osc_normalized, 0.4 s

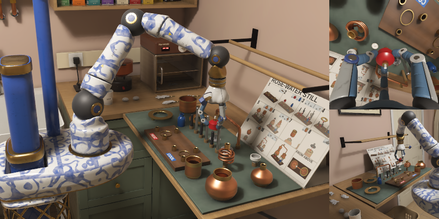R 498 -146 156, 4 1 -100, 0 100 1, 38, tips 0 -24 146, 25 15 146, -24 14 146. Base. Camera -116 -1215 708, 33 86 -38, 94 -35 3

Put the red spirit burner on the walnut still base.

[-0.291, 0.454, -0.087, 0.002, 0.000, 0.082, 0.67, 0.000, 0.000, 0.000, 0.000, 0.000, 0.000, 0.000, 0.000, 0.000, 0.000, 0.000, 0.000]
